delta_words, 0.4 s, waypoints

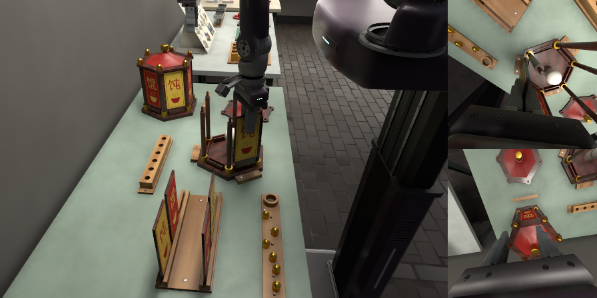R -108 327 1178, -1 100 1, -9 0 -100, 55. L 71 469 742, 0 100 0, -41 0 91, 9. Base. Camera 646, 1 59 81, 100 -1 0

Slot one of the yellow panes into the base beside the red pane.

R right 1 tipaway 0 L left 3 up 1 away 8 tipaway 0 close 3 B500500500
